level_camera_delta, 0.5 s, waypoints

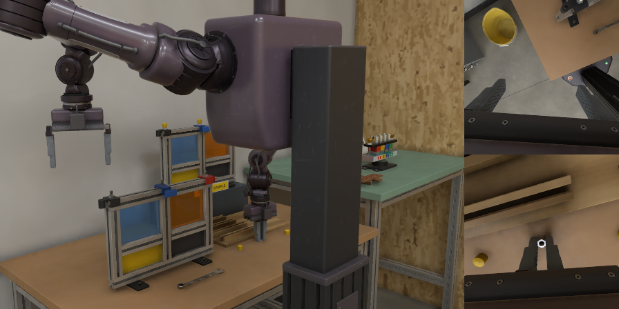R 95 609 1656, 0 100 -1, 83 0 57, 12. L -351 228 1132, 0 100 0, 97 0 26, 110. Base. Camera 1344, 0 19 98, 100 1 0

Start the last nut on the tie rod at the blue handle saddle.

R465388473501436500488 L501500500 B500500500
